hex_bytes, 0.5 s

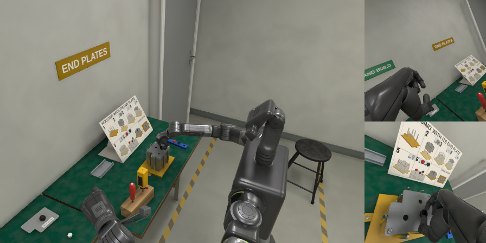R -58 1006 1259, 0 100 0, -61 0 79, 7, tips 17 31 107, 18 61 108, 6 45 63, -10 43 56, -22 42 51. L -215 691 562, -22 75 62, 59 61 -53, 7, tips 18 -31 106, 18 -63 108, 6 -44 74, -10 -40 66, -21 -39 60. Base. Camera 1138, 4 54 84, 100 -7 0

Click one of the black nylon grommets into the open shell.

7F27FC839800800800FFF8068447E480C7CC7DC8008008008008008007FB7F37FF800800800800800800ED1800800800800800800800800800800800800800800800800800800
